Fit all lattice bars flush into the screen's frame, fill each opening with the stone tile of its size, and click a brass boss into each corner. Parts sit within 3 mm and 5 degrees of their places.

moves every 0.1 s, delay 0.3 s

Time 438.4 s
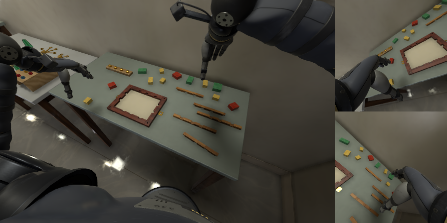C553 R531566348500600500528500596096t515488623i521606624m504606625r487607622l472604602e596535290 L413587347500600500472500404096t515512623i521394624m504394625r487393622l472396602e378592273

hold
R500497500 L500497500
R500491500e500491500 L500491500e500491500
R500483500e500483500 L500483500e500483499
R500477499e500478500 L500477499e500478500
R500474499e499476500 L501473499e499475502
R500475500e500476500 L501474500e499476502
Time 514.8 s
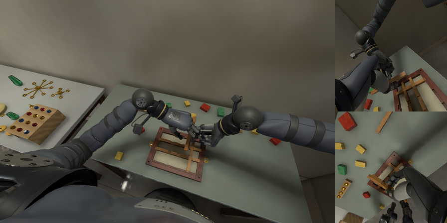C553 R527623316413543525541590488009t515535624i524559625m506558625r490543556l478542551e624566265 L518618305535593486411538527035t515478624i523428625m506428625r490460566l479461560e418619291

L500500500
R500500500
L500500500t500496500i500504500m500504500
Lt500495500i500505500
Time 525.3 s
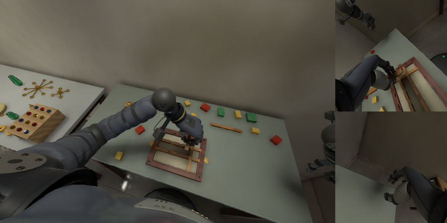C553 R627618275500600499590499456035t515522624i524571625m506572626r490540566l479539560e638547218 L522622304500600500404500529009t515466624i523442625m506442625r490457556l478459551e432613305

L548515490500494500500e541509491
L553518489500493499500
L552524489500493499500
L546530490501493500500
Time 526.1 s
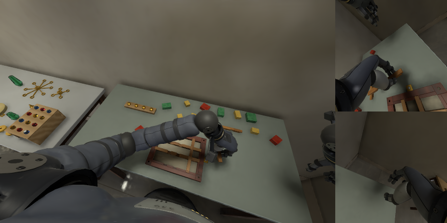C553 R627619275500600499590500456035t515522624i524571625m506572626r490540566l479539560e637547218 L557640297499600500401499513009t516466624i523442625m506442625r490457556l478459551e459620298

R500500500 L499520500
L500512500
L500507500
L500505500
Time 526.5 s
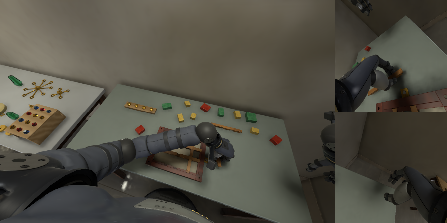C553 R627619275500600499590499456035t515522624i524571625m506572626r490540566l479539560e638548218 L558653297500600500401500512009t516466624i523442625m506442625r490457556l478459551e458623293

hold
L499501500
hold
hold
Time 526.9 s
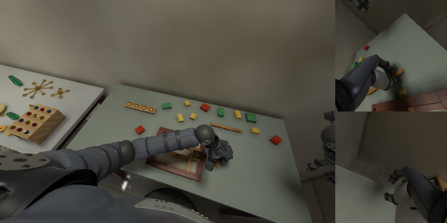C553 R627619275500600499590499456035t515522624i524571625m506572626r490540566l479539560e637548218 L558655297500600500401500512009t516466624i523442625m506442625r490457556l478459551e457623293

hold
Lt500490497i499505498m500504498
Lt499500500i500501500m500501500
Lt500501500i500498500m500498500
Lt500502500i500497500m500497500
Lt500503500i500496500m500496500
L500500500t500508500i500491500m500492500r500501502l500501501
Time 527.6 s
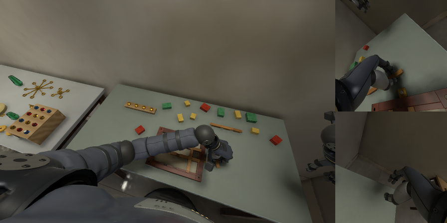C553 R627619275500600499590499456035t515522624i524571625m506572626r490540566l479539560e637548218 L558656297500600500401500512011t515468624i523442626m506442625r490457556l478459551e457623293

Lt500508500i500490500m500490500r500504503l501503503
Li501492500r500501505l501502505
Lr500501504l500501503
Lr500499505l500500502
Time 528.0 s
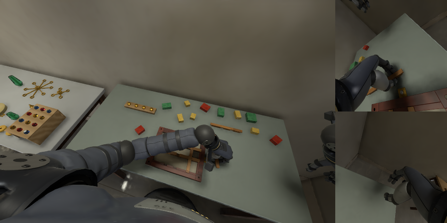C553 R627619275500600499590499456035t515522624i524571625m506572626r490540566l479539560e637548218 L558656297500600500401500512023t515473624i523435625m506435625r490458557l478459552e457623293

Lr500501505l500500502
hold
Lr500500502l501500502
Lr500500501l501500502
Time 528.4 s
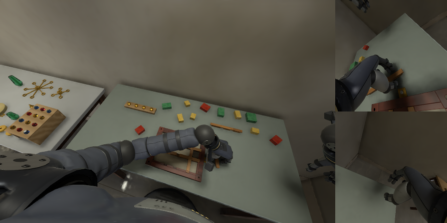C553 R627619275500600499590499456035t515522624i524571625m506572626r490540566l479539560e637548218 L558656297500600500401500512033t515477624i524429626m506429625r490459562l478461555e457623293

L500498500
L500494500l500500502
L500489500
L500484500
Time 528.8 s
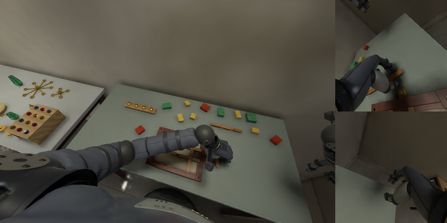C553 R627619275500600499590499456035t515522624i524571625m506572626r490540566l479539560e637548218 L558655297500600500401500512033t515477624i524429626m506429625r490460566l479461559e457623293

L500485500
hold
hold
hold
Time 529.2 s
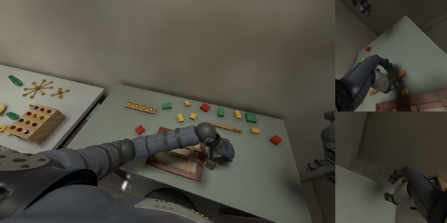C553 R627619275500600499590499456035t515522624i524571625m506572626r490540566l479539560e637548218 L558650297500600500401500512033t515477624i524429626m506429625r490460566l479461560e458622294

L500491500
L500483501
L501480511
L502484522499499501500
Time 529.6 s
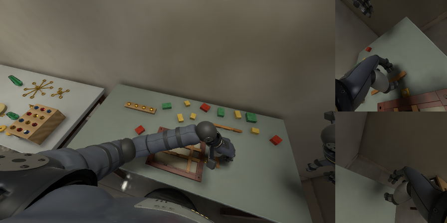C553 R627619275500600499590499456035t515522624i524571625m506572626r490540566l479539560e637548218 L558648297500600500401500512033t515477624i524429626m506429625r490460566l479461560e458622295

L502495529
L502508529
L501517520
L500519509
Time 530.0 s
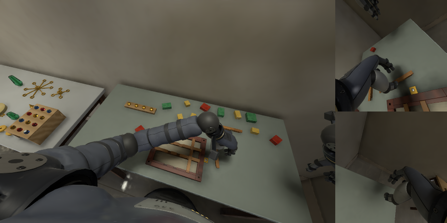C553 R627619275500600499590499456035t515522624i524571625m506572626r490540566l479539560e637548218 L558642303500600499401500511033t515477624i524429626m506429625r490460566l479461560e460619299

L500514502
hold
hold
hold
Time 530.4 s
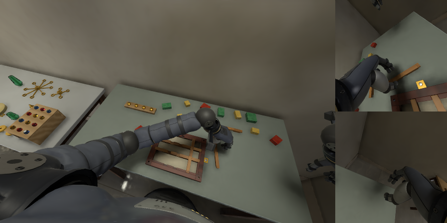C553 R627619275500600499590499456035t515522624i524571625m506572626r490540566l479539560e637548218 L559649310499600499401499511033t515477624i524429626m506429625r490460566l479461560e460618300

L499508500501499499500t500495500i500506500m500504500
L499516500
L499516499t500495500i500506500m500504501
L500510499t500496500i500506500m500504500
L500505500t500496500i500506500m500505500
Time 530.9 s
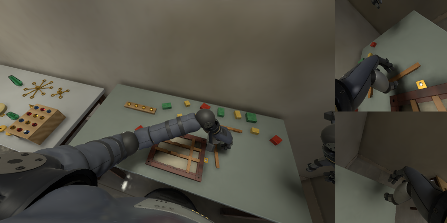C553 R627619275500600499590500456035t515522624i524571625m506572626r490540566l479539560e637548218 L559652310500600500401500511029t515475624i524432626m506431625r490460566l479461560e459619298

Lt500496500i500506500m500505500
L500500500t499496500i500506500m500505500
Lt499496500i500506500m500505500
Lt499500500i500501500m500505500
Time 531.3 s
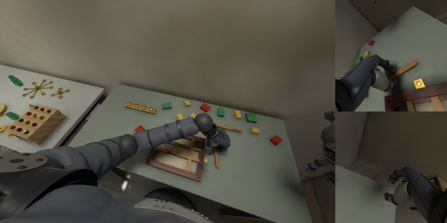C553 R627619275500600499590499456035t515522624i524571625m506572626r490540566l479539560e637548218 L559655310500600500401500510017t516470624i524439626m506437625r490460566l479461560e459620298

Lm500505500
Lt501493498i499505498m500502499l500500499
Lt502483495i498509497m499504497r500500498l500500498
Lt503476492i498512496m499507496r500500497l501500497
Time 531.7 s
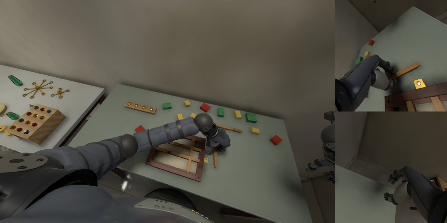C553 R627619275500600499590499456035t515522624i524571625m506572626r490540566l479539560e637548218 L559655310500600500401500510012t515469625i524443626m507442626r490460566l479461560e459620298

Lm499509495r500500497
Lt503478492i497513495r500500498l502502500
Ll502502500
Ll502502501
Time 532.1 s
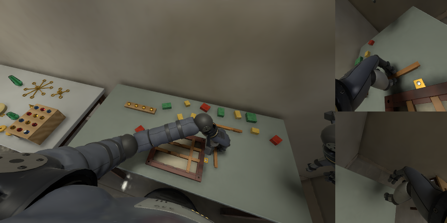C553 R627619275500600499590499456035t515522624i524571625m506572626r490540566l479539560e637548218 L559655310500600500401500510009t515467624i524444626m506442625r490460564l479461557e459620298

hold
Ll501501502
Ll501501502
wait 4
L500494500
L499486500
L498477500500501500500
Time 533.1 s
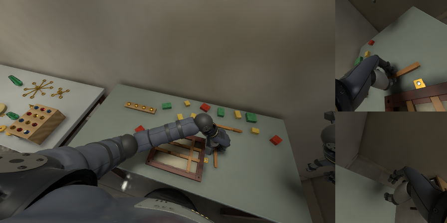C553 R627619275500600499590499456035t515522624i524571625m506572626r490540566l479539560e637548218 L559655310500600500401500510009t514467624i524444626m506442625r490460563l481465559e459620298

L493473500
L477476499500503500500
L460483498500505500500
L449491498500506500500
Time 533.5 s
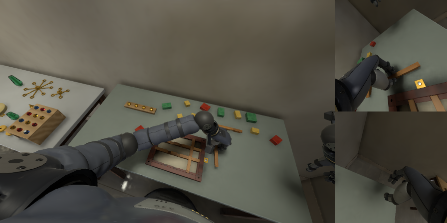C553 R627619275500600499590499456035t515522624i524571625m506572626r490540566l479539560e637548218 L558650310500600500401500511009t514467624i524444626m506442625r490460563l481465559e459619299

L444496498500506500500
L445500497499506500500
L449503497499505500500e452498491
L455506498500505501500e458497490
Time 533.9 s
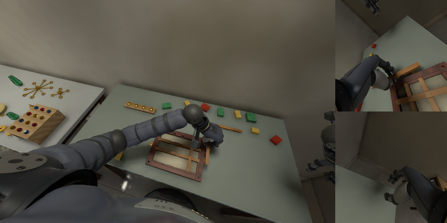C553 R627619275500600499590500456035t515522624i524571625m506572626r490540566l479539560e637548218 L541642309501600501402500518009t514467624i524444626m506442625r490460563l481465559e441618301

L461509498500504501500
L473513499499503501500
L485516500499502500500
L494511500500502500500
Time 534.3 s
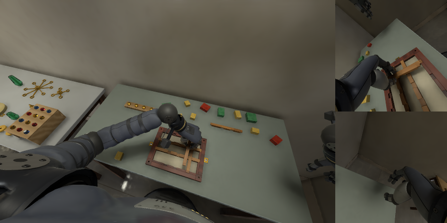C553 R627619275500600499590500456035t515522624i524571625m506572626r490540566l479539560e637548218 L520643308501600501403500526009t514467624i524444626m506442625r490460563l481465559e422616297

L498505500
L500501500500500501500
hold
hold
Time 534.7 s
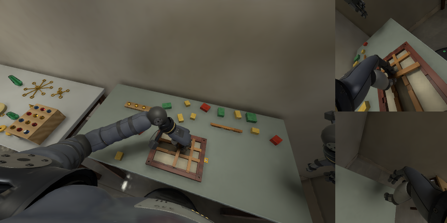C553 R627619275500600499590499456035t515522624i524571625m506572626r490540566l479539560e637548218 L514648308501600500404501529009t514467624i524444626m506442625r490460563l481465559e417616295

L504501498499495499500
L508502496498492499500
L506501496498494499500
L502501498
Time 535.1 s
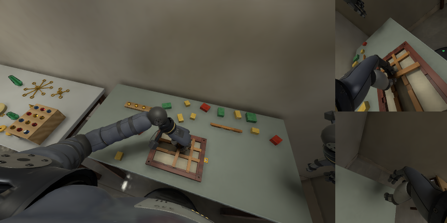C553 R627619275500600499590499456035t515522624i524571625m506572626r490540566l479539560e637548218 L514648308500600500404500528009t514467624i524444626m506442625r490460563l481465559e418617295

L500503500
L500504500
L500504500
hold
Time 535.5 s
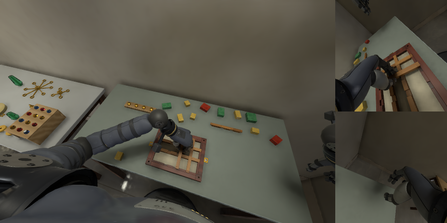C553 R627619275500600499590500456035t515522624i524571625m506572626r490540566l479539560e637548218 L516649307501600498402502520009t514467624i524444626m506442625r490460563l481465559e418618293

L500501501
L501501503
L501501504
L500502503
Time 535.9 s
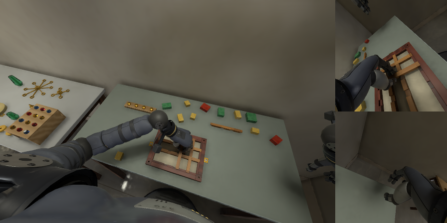C553 R627619275500600499590499456035t515522624i524571625m506572626r490540566l479539560e637548218 L516650307502600498402502520009t514467624i524444626m506442625r490460563l481465559e418618293

L499502501
L499502498
L499502498
hold
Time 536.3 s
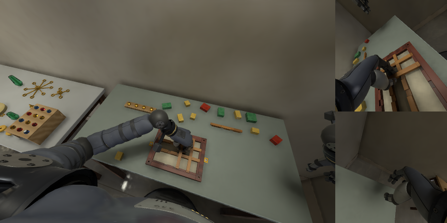C553 R627619275500600499590499456035t515522624i524571625m506572626r490540566l479539560e637548218 L516651308501600498402502521009t515467624i524444626m506442625r490460563l481465559e419618293

hold
hold
L498501500499500496500
L497503501498500493500
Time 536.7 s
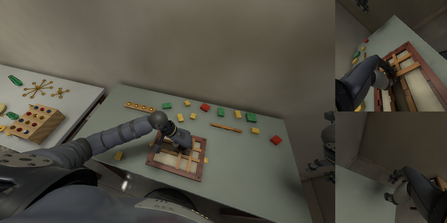C553 R627619275500600499590499456035t515522624i524571625m506572626r490540566l479539560e637548218 L516651307501600498402502521009t514467624i524444626m506442625r490460563l481465559e418618292

L495504502498500493500
L495502502498500494500
L497502502
L498502503
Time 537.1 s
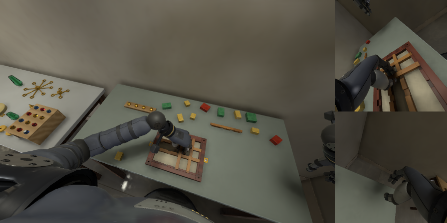C553 R627619275500600499590500456035t515522624i524571625m506572626r490540566l479539560e637548218 L515652307508600496403509520009t514466624i524444626m506442625r490460563l481465559e415618290

L498502503500500500500
L496502502
L495502502
L496502502
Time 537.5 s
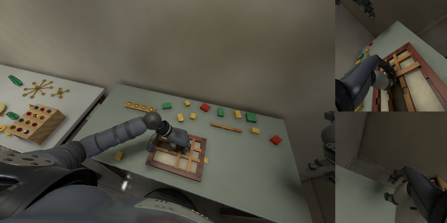C553 R627619275500600499590500456035t515522624i524571625m506572626r490540566l479539560e637548218 L515652308512599495403513520009t514466624i524444626m506442625r490460563l481465559e413618290

L499502501501500504500
L500502500502500507500
L501503500503500507500
L502503499502500507500
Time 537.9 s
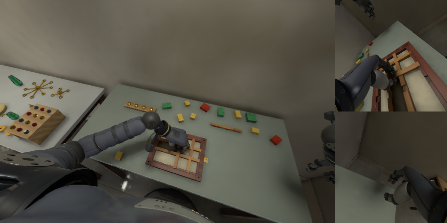C553 R627619275500600499590500456035t515522624i524571625m506572626r490540566l479539560e637548218 L513653308512599495403513520009t514466624i524443626m506441625r490460563l481465559e413617290

hold
hold
hold
Rt500501500m500499500 Lt502484495i498510497m500507497l500501501
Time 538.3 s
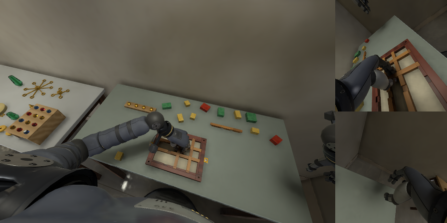C553 R627619275500600499590499456035t515522624i524571625m506572626r490540566l479539560e637548218 L514654308502600498402502521009t514466624i524443626m506441625r490460563l481465559e416618292

Ri500499500 Lt501495499i499503499m500503499l500500501
Lt500501500i500499500m500499500l500499500
Lt500502500i500498500m500498500l500499499
Lt500503500i500497500m500496500
Lt500503500i500496500m500496500l501500500
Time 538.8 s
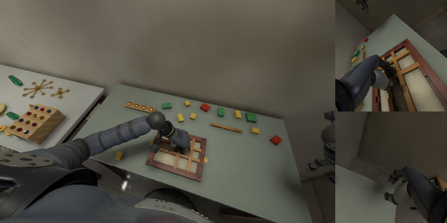C553 R627619275500600499590499456033t516523624i524571625m506571626r490540566l479539560e637548218 L514654308502600498402502521011t514467625i524443626m506441625r490460563l480465560e416618292

Lt501506500i500491499m500494500r500500502l500499500
Lt501503500i500493499m500496500
Lr500500502l499498501
Lr500500502l500499500
